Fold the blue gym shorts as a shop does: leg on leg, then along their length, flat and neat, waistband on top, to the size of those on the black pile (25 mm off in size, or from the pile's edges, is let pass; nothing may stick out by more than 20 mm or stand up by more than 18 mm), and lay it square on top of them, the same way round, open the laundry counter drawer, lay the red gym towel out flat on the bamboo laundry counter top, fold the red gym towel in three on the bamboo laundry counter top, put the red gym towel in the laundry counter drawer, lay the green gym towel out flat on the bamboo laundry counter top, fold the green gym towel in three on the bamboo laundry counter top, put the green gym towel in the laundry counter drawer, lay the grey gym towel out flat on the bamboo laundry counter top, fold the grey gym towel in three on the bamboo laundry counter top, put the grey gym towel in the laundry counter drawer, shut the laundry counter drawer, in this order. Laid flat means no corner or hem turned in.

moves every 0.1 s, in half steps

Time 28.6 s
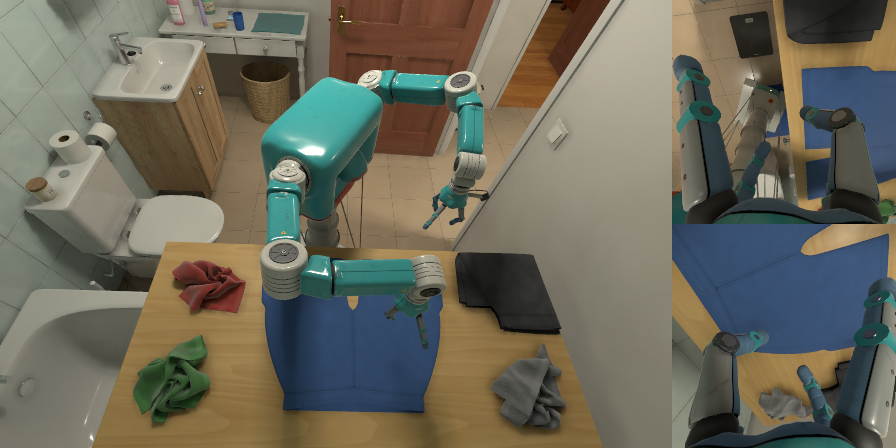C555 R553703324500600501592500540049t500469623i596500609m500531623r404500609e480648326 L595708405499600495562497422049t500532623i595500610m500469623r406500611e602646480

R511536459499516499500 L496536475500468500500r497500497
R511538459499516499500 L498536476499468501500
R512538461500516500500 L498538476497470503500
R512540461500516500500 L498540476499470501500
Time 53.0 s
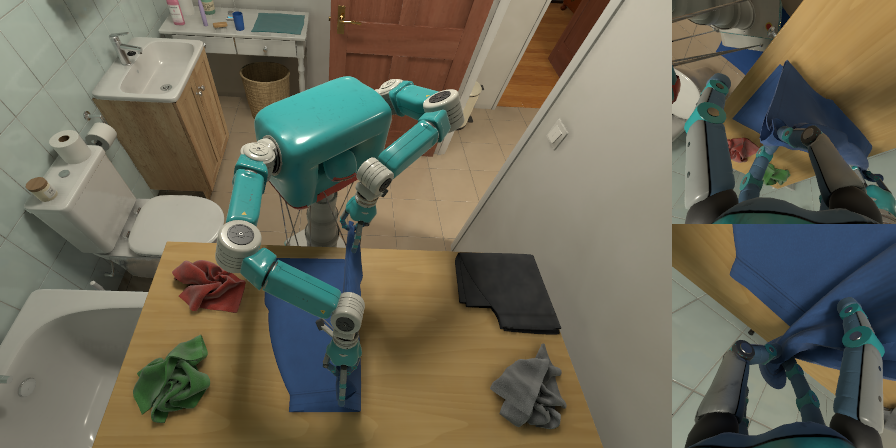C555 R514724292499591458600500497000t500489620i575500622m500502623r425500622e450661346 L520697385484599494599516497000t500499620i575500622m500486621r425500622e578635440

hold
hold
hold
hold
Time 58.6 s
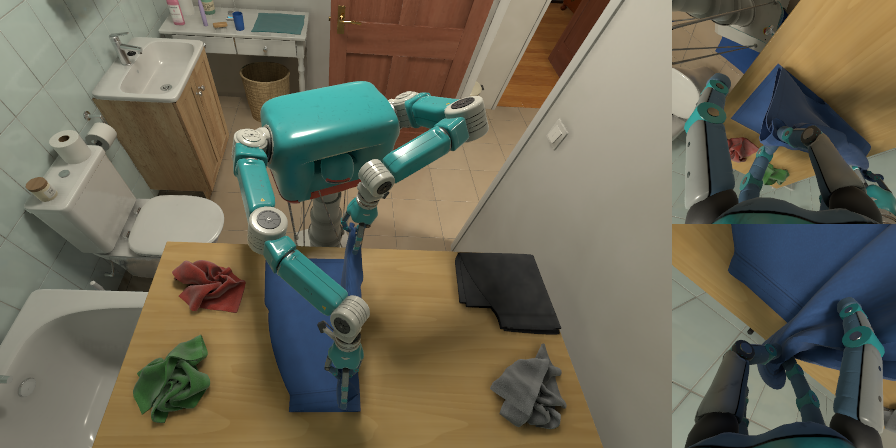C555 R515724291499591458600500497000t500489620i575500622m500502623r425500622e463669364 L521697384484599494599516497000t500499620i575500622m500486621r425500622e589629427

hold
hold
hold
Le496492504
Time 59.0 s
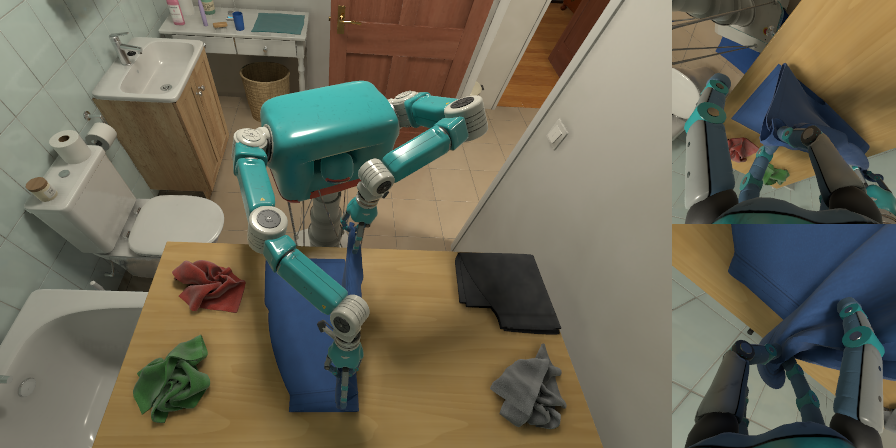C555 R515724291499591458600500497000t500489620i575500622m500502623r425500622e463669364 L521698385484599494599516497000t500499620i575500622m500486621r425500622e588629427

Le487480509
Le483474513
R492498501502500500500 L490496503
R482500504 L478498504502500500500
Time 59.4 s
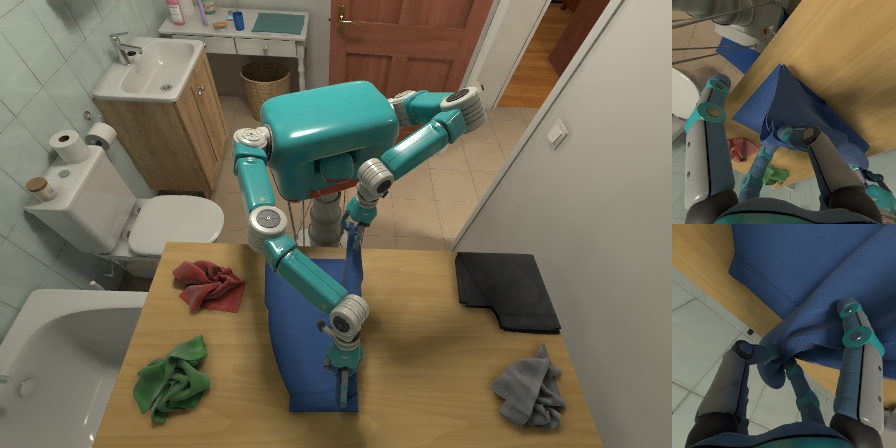C555 R514724291499591459600500497000t500489620i575500622m500502623r425500622e463669364 L520698385484599494599516497000t500499620i575500622m500486621r425500622e585625429

R474504504504500500500 L470500503504500500500
R468506501504500498500 L466502501504500502500
R468508503506500499500 L466506503504502502500
R468510503506502501500 L466508503504502500500
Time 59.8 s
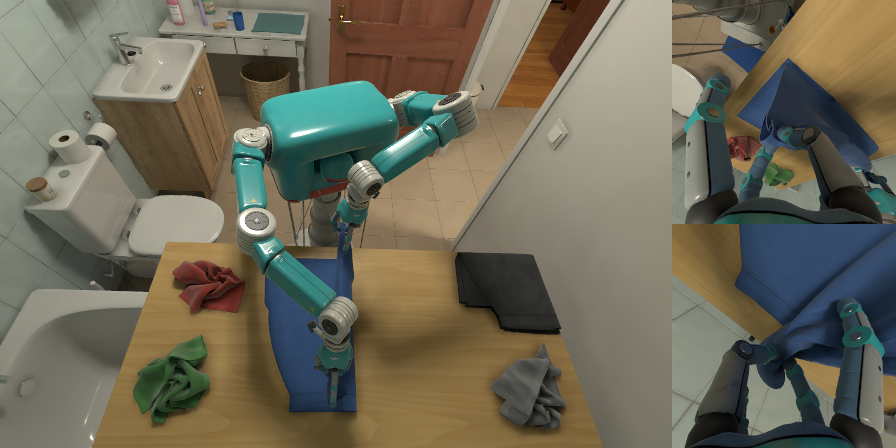C555 R508726292499592462600500498000t500489620i575500622m500502623r425500622e456670362 L513699385483599497599517497000t500499620i575500622m500486621r425500622e580627426

R468512501506502501500 L466510503504500500500
R470512501506500501500 L466510503504500502500
R470514503506500501500 L466514503504500504500
R472518504506500499500 L468520503
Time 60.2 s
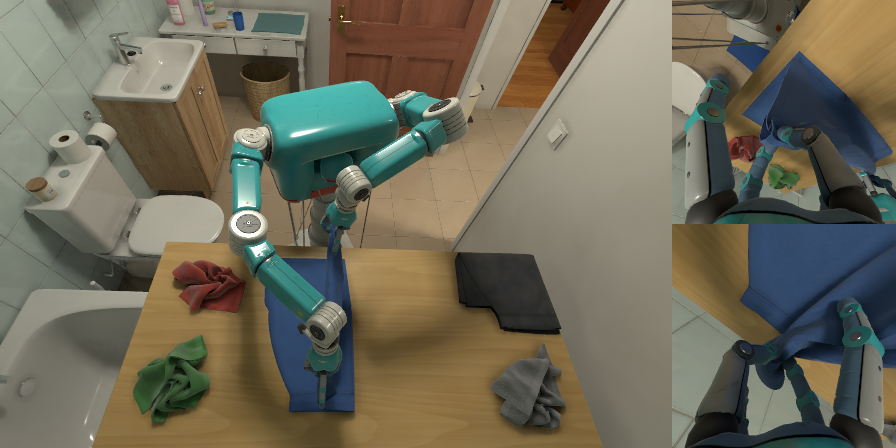C555 R501729292499594466600500497000t500489620i575500622m500502623r425500622e451671361 L505702385482598500598518497000t500499620i575500622m500486621r425500622e574630424

R472520502508500499500 L470526501500500504500
R474522502508500501500 L470530501499502506500
R476524500506500501500 L472532502499500506500
R476524500506500501500 L474536500500500504500
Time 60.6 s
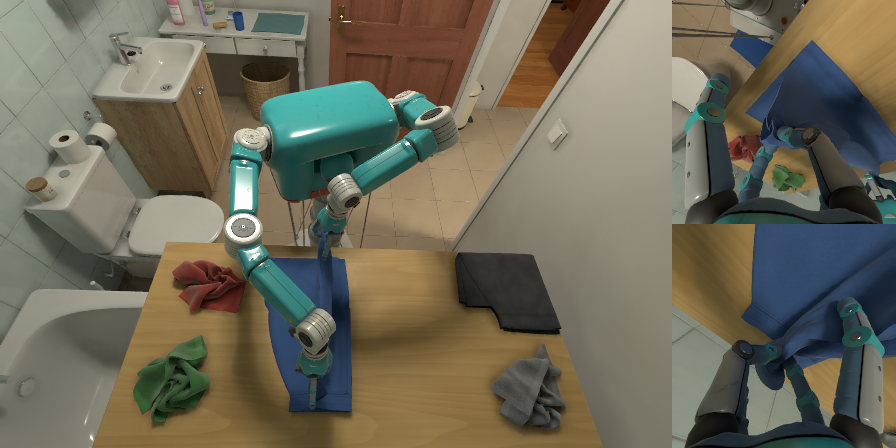C555 R496735292499596472600500497000t500489620i575500622m500502623r425500622e448674361 L499709385478598501598522497000t500499620i575500622m500486621r425500622e570635421

R478524502508502499500 L474536500500500504500e492540481
R480522502508502499500 L474534502499500506500t500473472e498546480
R484522503508500501500 L476532502499500506500e493540483
R486522503506500501500 L476530502500500504500e491536487
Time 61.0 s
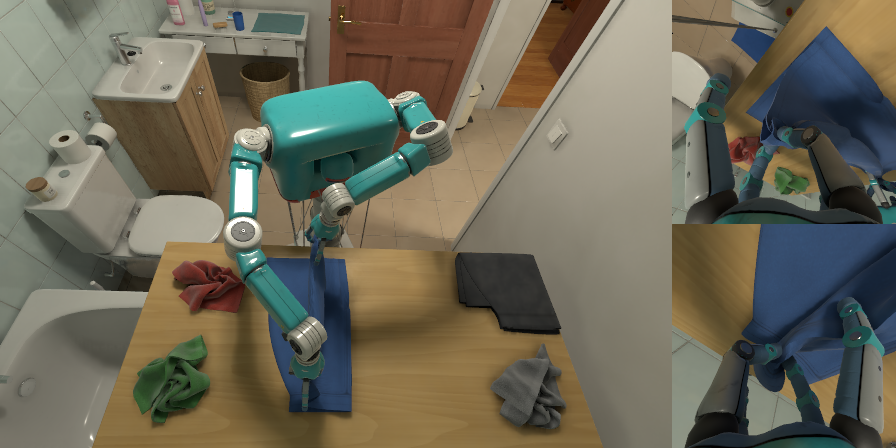C555 R491741292499597478600500497000t500489620i575500622m500502623r425500622e448678361 L493717385475597501597525497000t500499620i575500622m500486621r425500622e568643417

R486520503506500501500 L476528502499500506500e495542486
R486518501506500501500 L478528502499500506500e497546486
R488516501506500499500 L480528500500500504500e497548488
R490516501506500499500 L480526500500500504500e497546490
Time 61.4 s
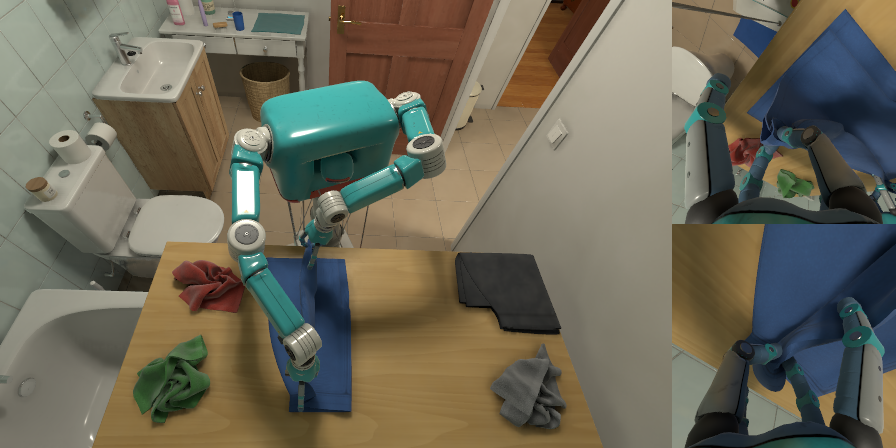C555 R489746292500598482600500497000t500489620i575500622m500502623r425500622e449681361 L488724385472596501596528497000t500499620i575500622m500486621r425500622e567653414

R492514501506500501500 L482522500500500504500e497540492
R494512503506500501500 L486520503500500504500e497534494
R496508502 L492512501
hold
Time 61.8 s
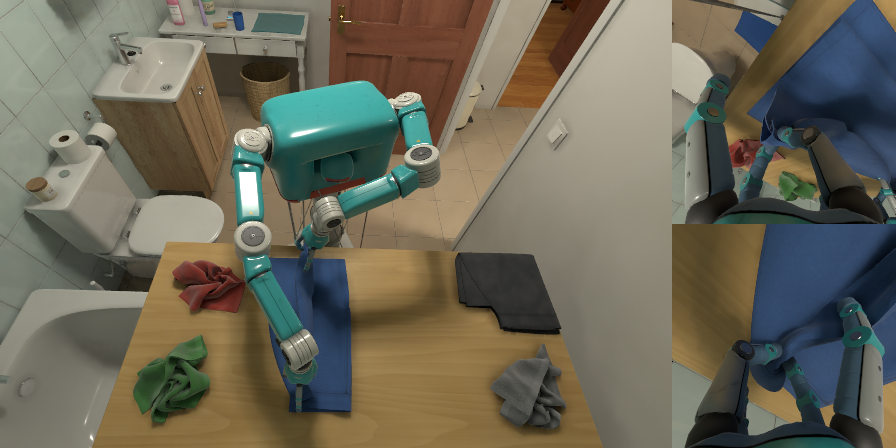C555 R487749292500599486600500497000t500489620i575500622m500502623r425500622e453683362 L485729385469595501595531497000t500499620i575500622m500486621r425500622e566660413

L498498502
hold
hold
hold
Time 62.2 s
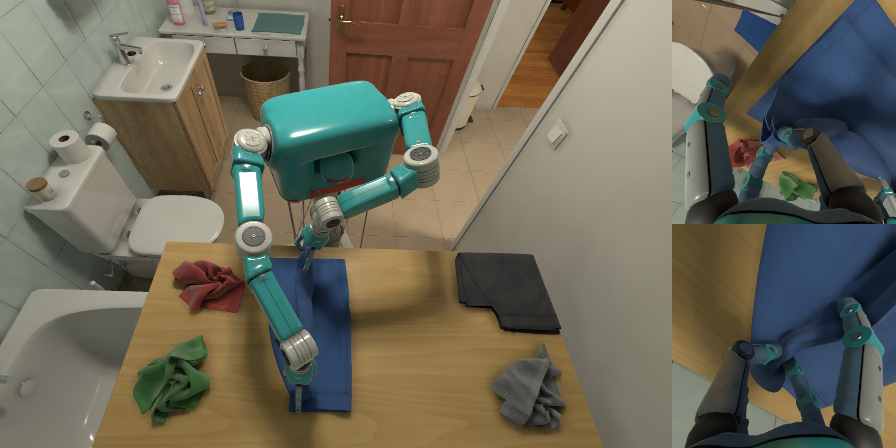C555 R487749292500599486600500497000t500489620i575500622m500502623r425500622e453683362 L485729385469595501595531497000t500499620i575500622m500486621r425500622e566660413

hold
R502496500
hold
hold
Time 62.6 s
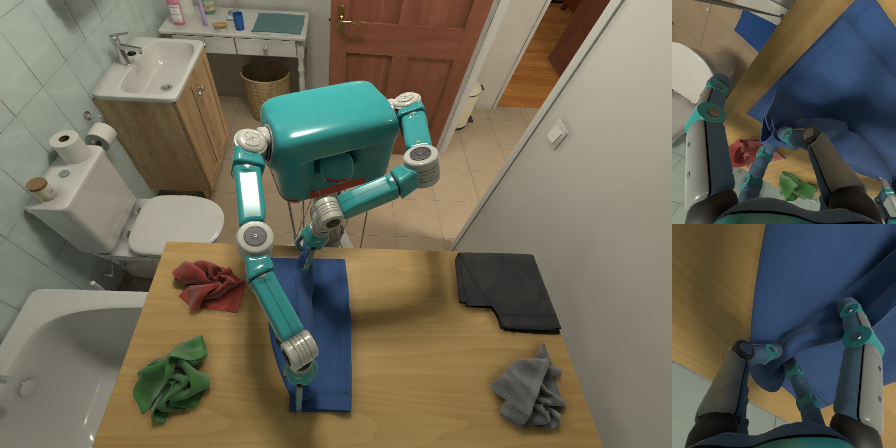C555 R488749292500599486600500497000t500489620i575500622m500502623r425500622e454684362 L485729385469595501595531497000t500499620i575500622m500486621r425500622e566660413

L500498502
hold
hold
R504488502498500500500 L508486501
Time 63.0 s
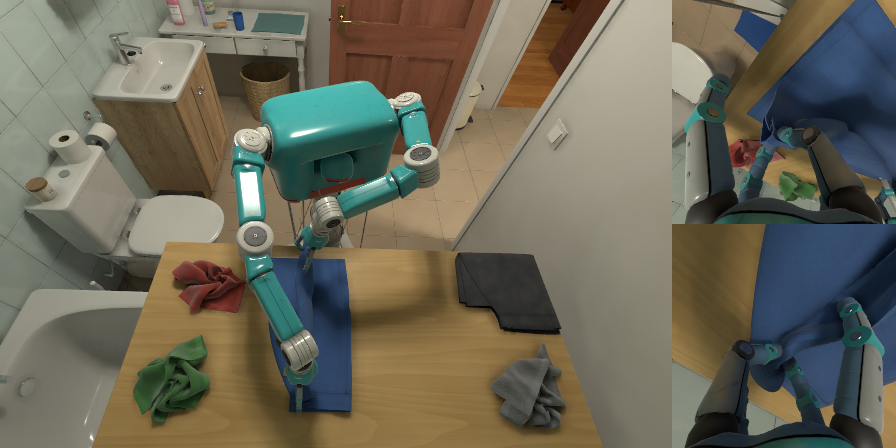C555 R488749292500599486600500497000t500489620i575500622m500502623r425500622e454684362 L485729385469595501595531497000t500499620i575500622m500486621r425500622e566660413

R512478503496500500500 L518474502500500498500
R518472502494500499500 L522466502500500496500
R520470502494500501500 L524464504500500496500
R522468502494500501500 L528462504500500496500
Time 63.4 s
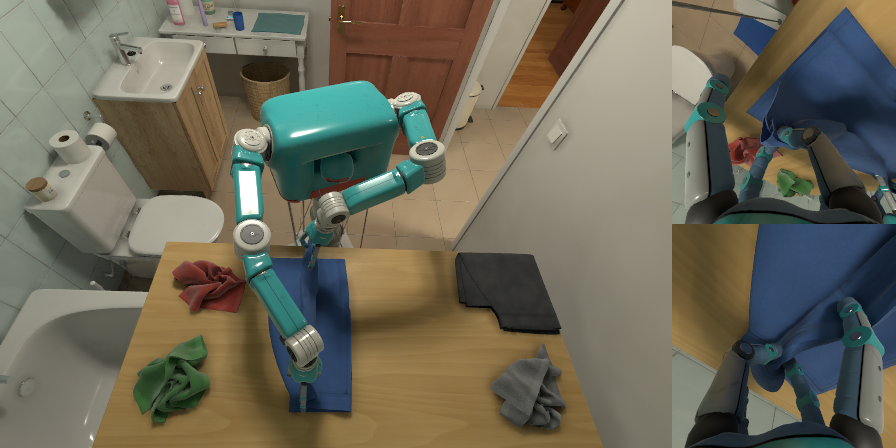C555 R491744292499598482600500497000t500489620i575500622m500502623r425500622e452681362 L490723385471596501596529497000t500499620i575500622m500486621r425500622e570655414

R524468502494500499500 L532460503500500496500
R528466502494500499500 L532458503500500496500
R530464503492500499500 L532458503501500494500
R532466503492500499500 L536460503501500494500
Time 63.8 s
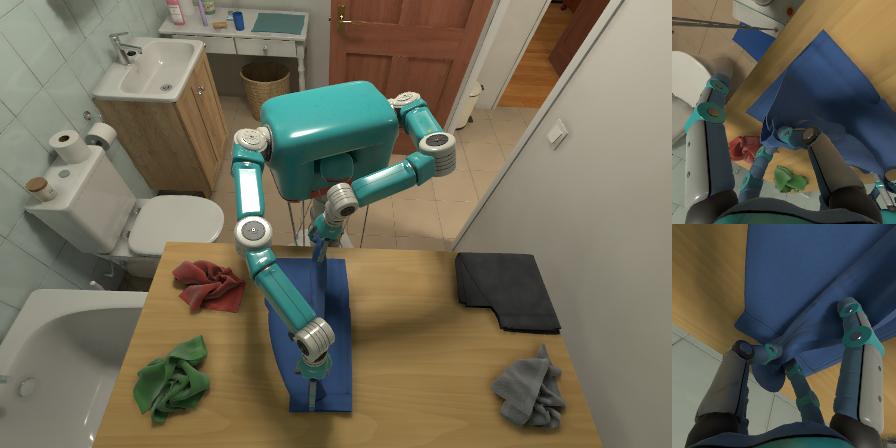C555 R497738292499597478600500497000t500489620i575500622m500502623r425500622e454677362 L497715385475597501597525497000t500499620i575500622m500486621r425500622e575649416

R532466501490500501500 L538460503500500496500m500541459
R536466501488500501500e516476503 L538460505500500496500
R536466503488500501500 L538462503501500494500
R536466503488500499500 L538464503
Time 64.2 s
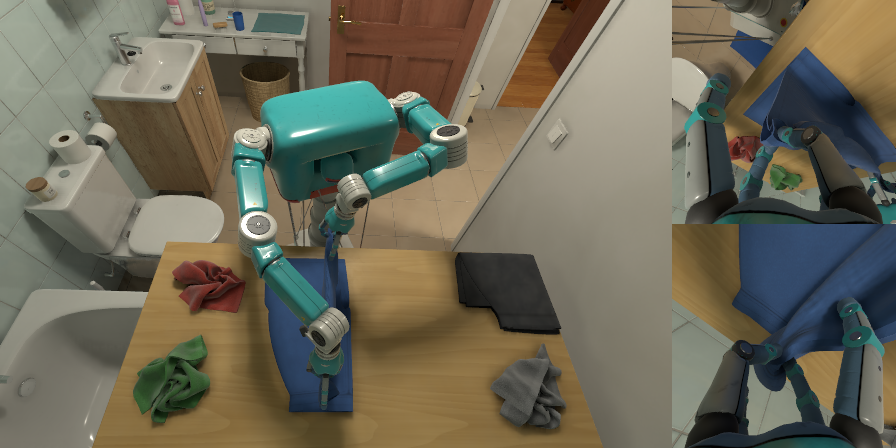C555 R505731292499595470600500497000t500489620i575500622m500502623r425500622e457672362 L506707385478598501598522497000t500499620i575500622m500486621r425500622e581644418

R536470501490500499500 L536464505500500496500
R536474501490500501500 L536466505500500496500
R534474501490500501500 L534472505500500496500
R530476501490500499500 L530476505500500496500
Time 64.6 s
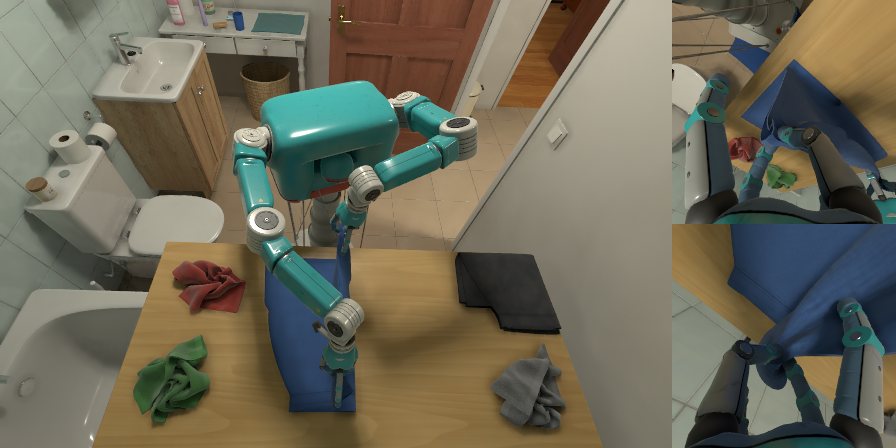C555 R513725292499593463600500497000t500489620i575500622m500502623r425500622e463670364 L514700385481598501598519498000t500499620i575500622m500486621r425500622e587640421

R526480502492500499500 L524478504500500496500
R514488501 L514484503
R504494500
R500496500498500500500
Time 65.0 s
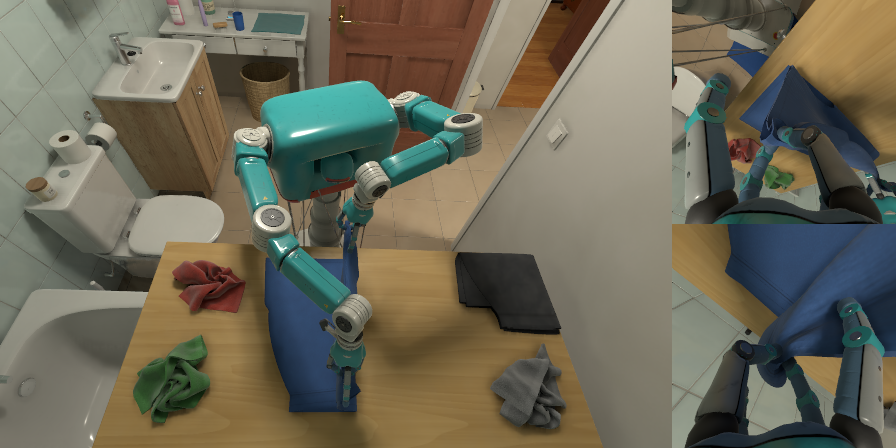C555 R516723292499592460600500497000t500489620i575500622m500502623r425500622e466669365 L517697386482598501598518498000t500499620i575500622m500486621r425500622e589638422

hold
R498496502
hold
hold
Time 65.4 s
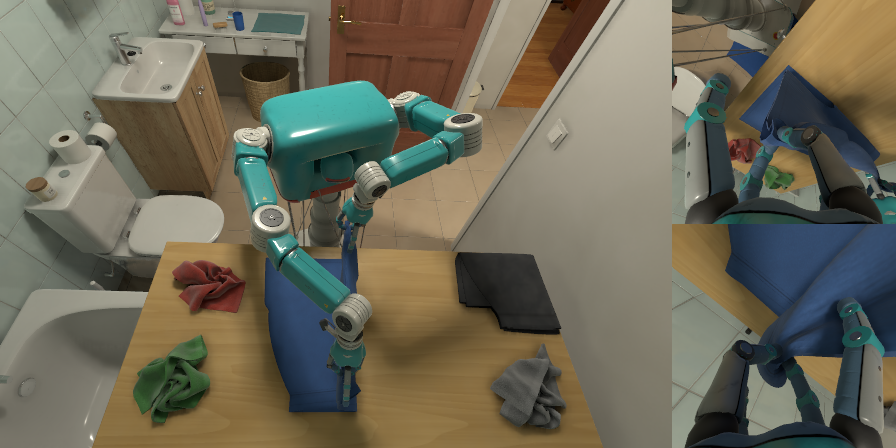C555 R516723292499591459600500497000t500489620i575500622m500502623r425500622e465669365 L517697386483598501598517498000t500499620i575500622m500486621r425500622e589638422

hold
hold
hold
hold
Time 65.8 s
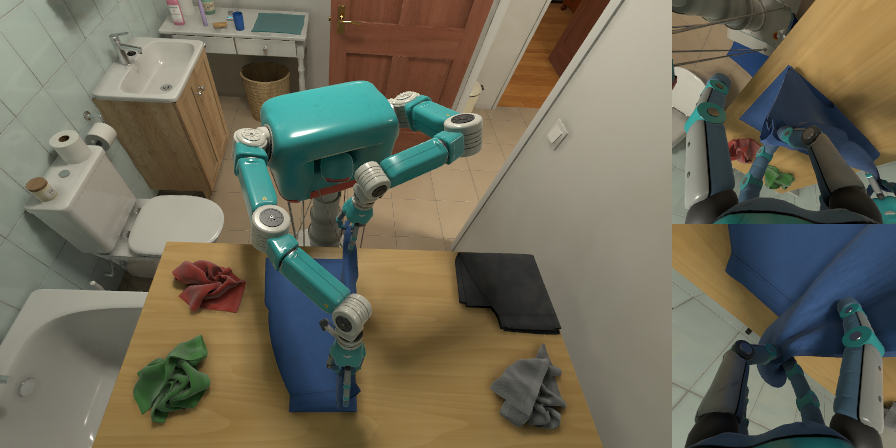C555 R516723292499591459600500497000t500489620i575500622m500502623r425500622e465669365 L517697386483598501598517498000t500499620i575500622m500486621r425500622e589638422

hold
hold
hold
hold
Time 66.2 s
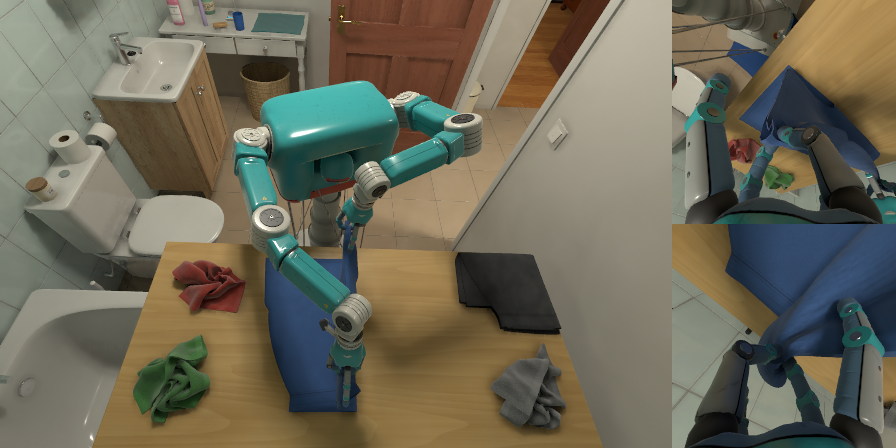C555 R516723292499591459600500497000t500489620i575500622m500502623r425500622e465669365 L517697386483598501598517498000t500499620i575500622m500486621r425500622e589638422

hold
hold
R494506501502500500500 L496506506
R490516501506500501500 L493516507
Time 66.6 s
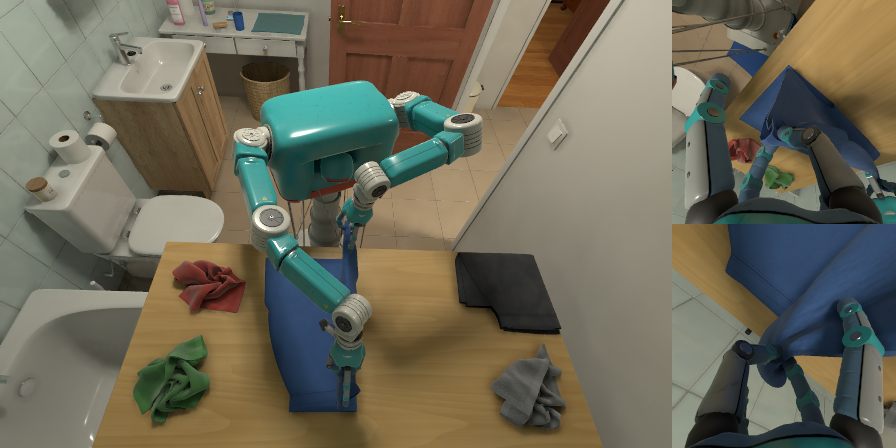C555 R516724292499592460600500497000t500489620i575500622m500502623r425500622e465670365 L517698386482598501598518498000t500499620i575500622m500486621r425500622e589639422

R486522501508500501500 L492522505498502500500
R482522500508500501500 L490524503
R478524500508500499500 L484526503
R476524500508500499500 L480526502
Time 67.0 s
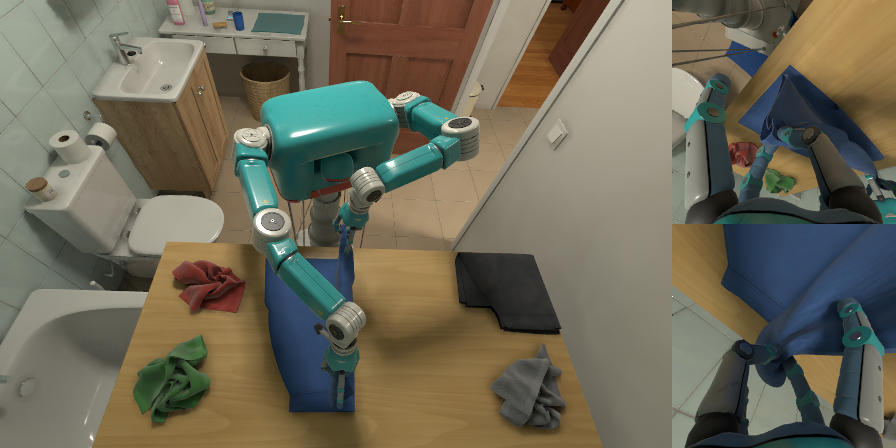C555 R512730292499594466600500498000t500489620i575500622m500502623r425500622e465673365 L515704386483598500598517497000t500499620i575500622m500486621r425500622e587641421

R472524500508502501500 L476526502500500502500
R472526502508502501500 L474526502
R474524502508500499500 L472526502500500502500
R472522502508500499500 L472526500500500504500
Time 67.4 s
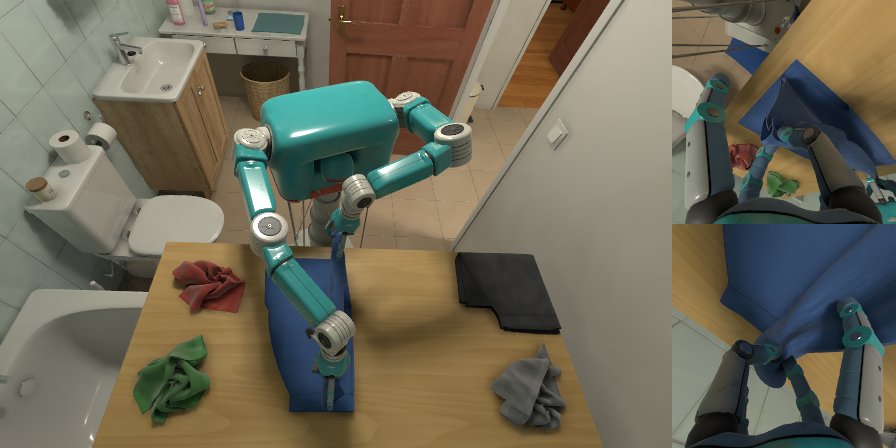C555 R507736291499596472600500497000t500489620i575500622m500502623r425500622e463677364 L509711386481598500598519497000t500499620i575500622m500486621r425500622e583644418

R474520502506500501500 L470528499
R478518500506500501500 L470528501500500504500
R478518502506500501500 L468526501500500504500
R478518502506500501500 L468524501502500504500
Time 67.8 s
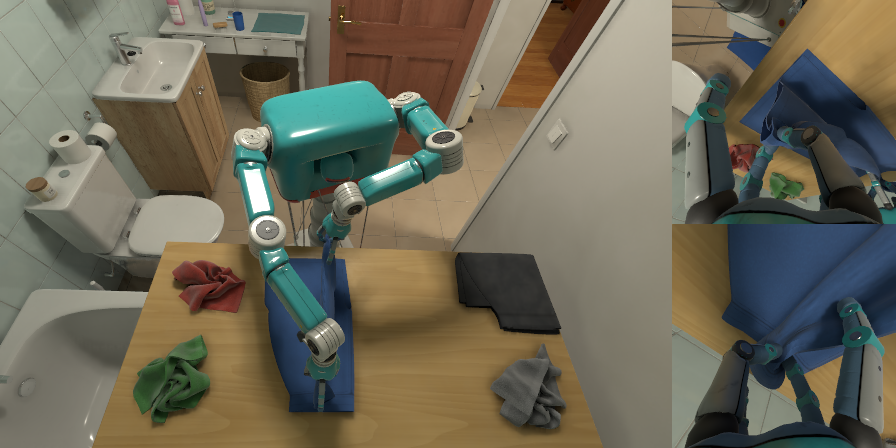C555 R501741292499597477600500497000t500489620i575500622m500502623r425500622e462680364 L502717386479598500598521497000t500499620i575500622m500486621r425500622e578649416

R478518502506500499500 L468526501501500506500
R480518502506500499500 L470526501499500506500
R480516502506500501500 L470524499500500504500
R482514502 L470522499500500504500
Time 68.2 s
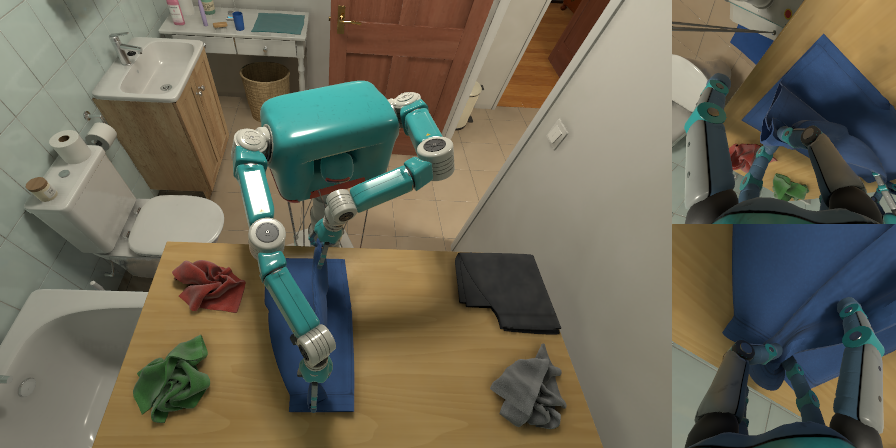C555 R497745292499598482600500497000t500489620i575500622m500502623r425500622e462682364 L495723386475597501597525497000t500499620i575500622m500486621r425500622e573654414

R482512502504500500500 L472522502499500506500
R482512502 L474522502499500506500
R488512503504500500500 L476520500500500504500
R486510501 L476518500498500504500
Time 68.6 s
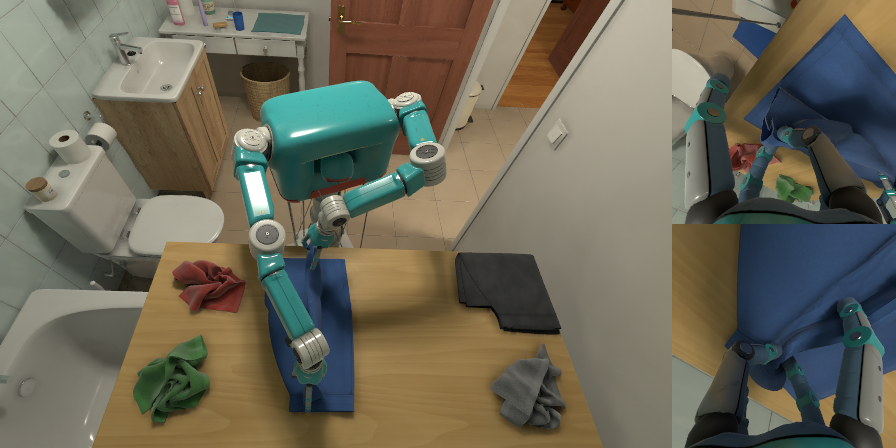C555 R493749292499599485600500497000t500489620i575500622m500502623r425500622e463685365 L489729385471596501596529497000t500499620i575500622m500486621r425500622e569658413

R490508503502500500500 L480516502498500504500
R488506503502500500500e519508508 L482514500500500504500
R494502501e523506510 L488506501
R498500502e510504503
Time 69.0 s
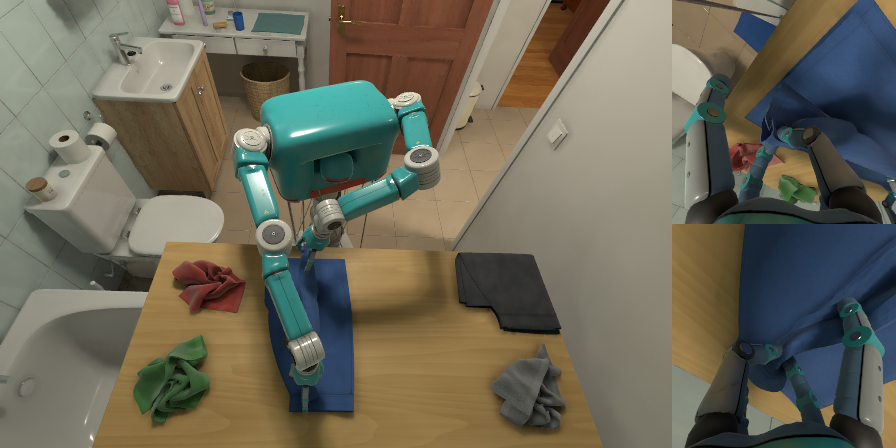C555 R491751292499599486600500498000t500489620i575500622m500502623r425500622e466686366 L486732385469595501595531497000t500499620i575500622m500486621r425500622e566661413

hold
hold
hold
L500498502
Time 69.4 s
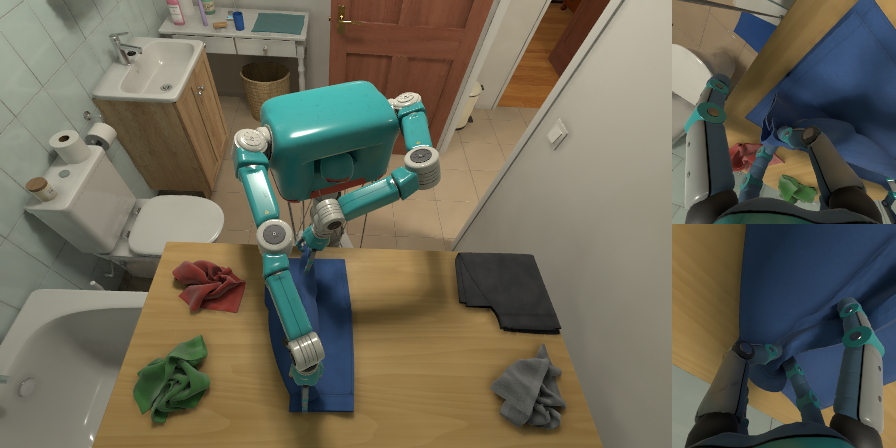C555 R491751292499599486600500498000t500489620i575500622m500502623r425500622e466686366 L486732385469595501595531497000t500499620i575500622m500486621r425500622e567661413

R500498502
hold
hold
Rt500527478i502500500m500462452r498500499e492498497
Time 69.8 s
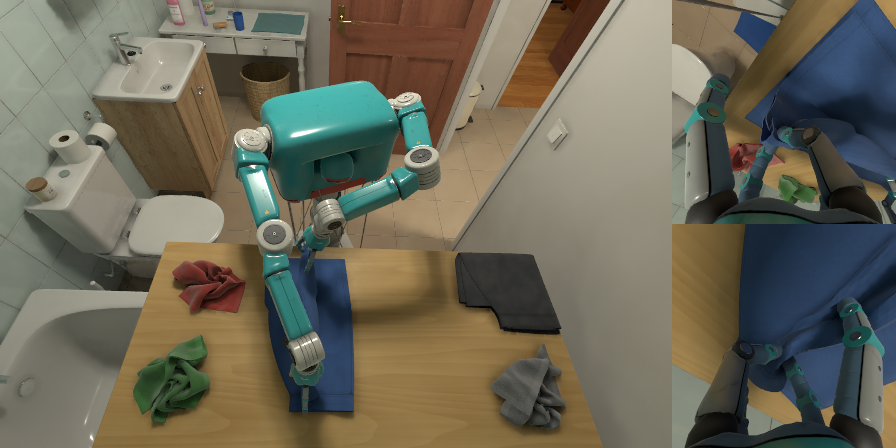C555 R491751292499599486600500498000t500489620i575500622m500502623r425500622e466686366 L486732385469595501595531497000t500499620i575500622m500486621r425500622e567661413

R498494502t500512491i509500496m500479477r491500495e485498493
Rt500488501i512500493m500508496r483500490e483496493
R498494502t500477503i517500489m500532501
R498492502t500473504i515500489m500536501r489500492
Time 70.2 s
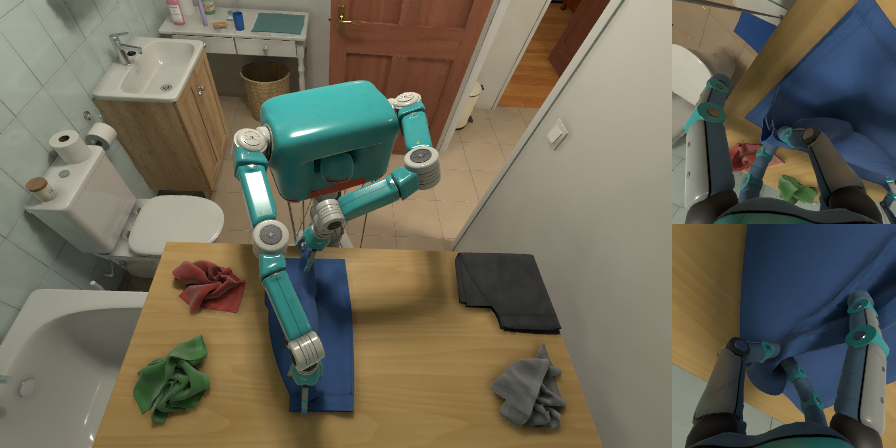C555 R491750292499599486600500498014t500480621i586500616m500508619r411500615e463685365 L486732385469595501595531497000t500499620i575500622m500486621r425500622e566661413

R498490502t500483502m500530503r492500494
R498492502t500494501m500513501
R498492502t500501500
R498492502i502500498m500499500
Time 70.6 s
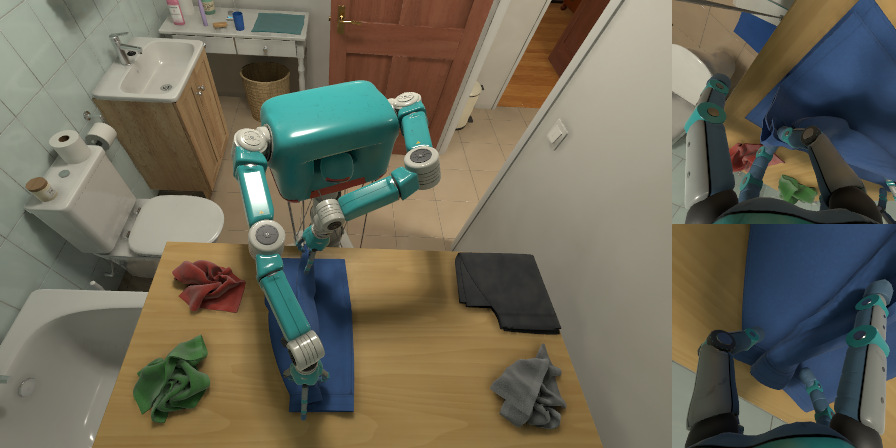C555 R491749292499599486600500498059t500464623i594500611m500536623r404500609e460684364 L486732385469595501595531497000t500499620i575500622m500486621r425500622e566661413

R496492502m500499500
R498492502
hold
R500494502
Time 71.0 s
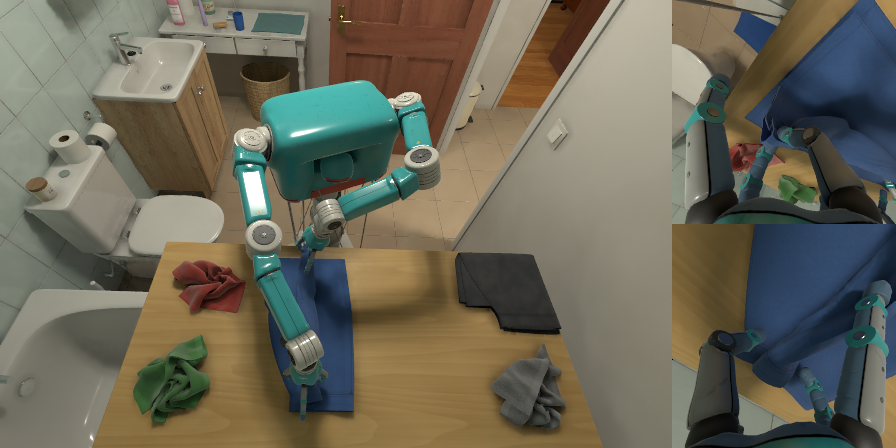C555 R490749292499599486600500498056t500465623i594500611m500535623r404500609e459684364 L486732385469595501595531497000t500499620i575500622m500486621r425500622e566661413

hold
hold
hold
hold
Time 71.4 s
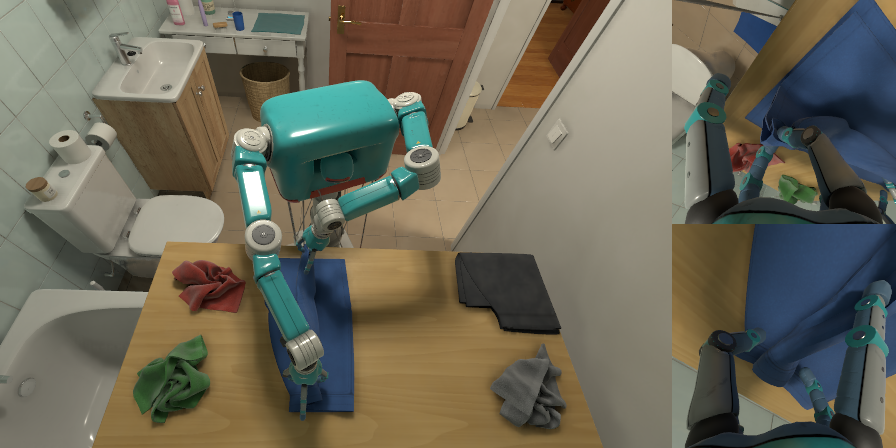C555 R490748292499599486600500498056t500465623i594500611m500535623r404500609e459684364 L486732385469595501595531497000t500499620i575500622m500486621r425500622e566661413

R500498502500502500500
hold
hold
hold
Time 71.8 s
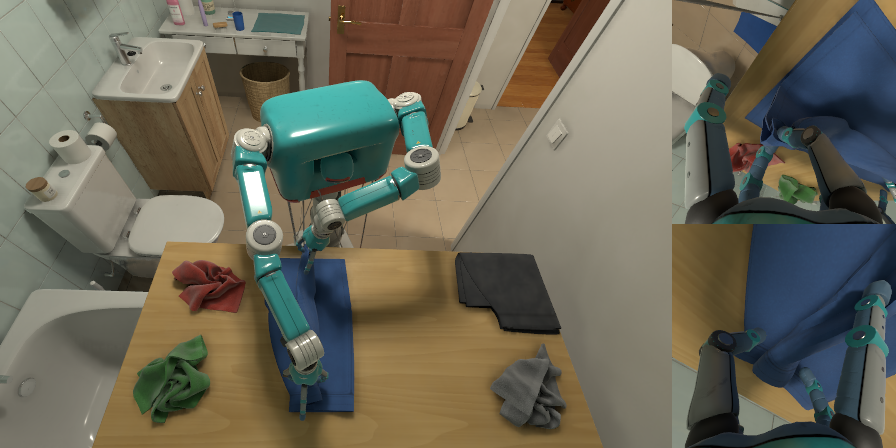C555 R491749292499599486600500497056t500465623i594500611m500535623r404500609e460684364 L486732385469595501595531497000t500499620i575500622m500486621r425500622e566661413

R508500501498500498500
R516506499
R514510501498498500500
R508510503e525510510
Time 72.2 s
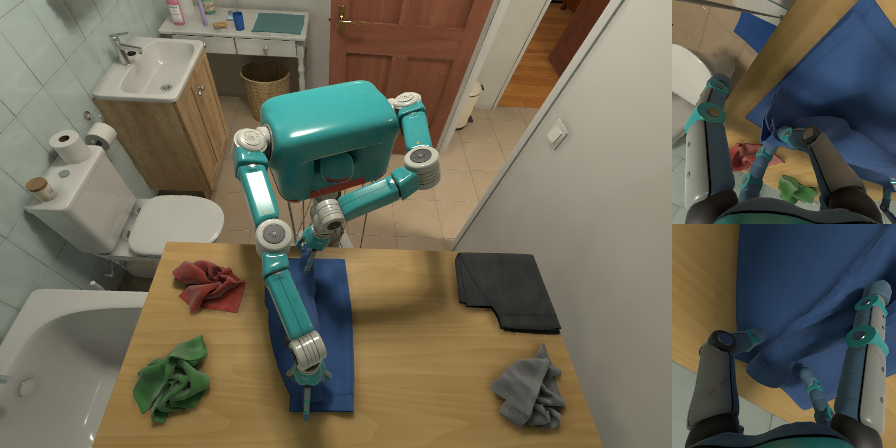C555 R493750292500599485600500497056t500465623i594500611m500535623r404500609e466685366 L486732385469595501595531497000t500499620i575500622m500486621r425500622e566661413

R492510501e498508500
R482510500e481508492
R474504500502500498500
R472500500504500498500
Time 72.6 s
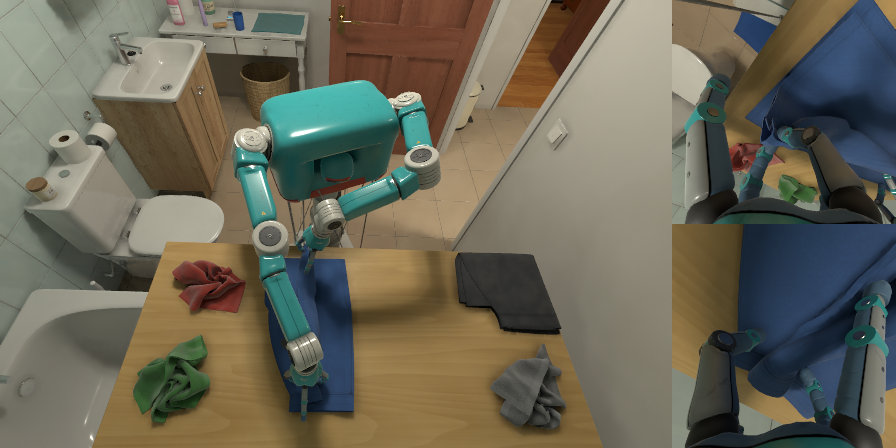C555 R490753291500599486600499498056t500465623i594500611m500535623r404500609e463687365 L486732385469595501595531497000t500499620i575500622m500486621r425500622e566661413

R472498500504500500500e482498494
R472498502i503500497e461496487
R468496501502500500500e451496486
R468496501502500500500i502500498
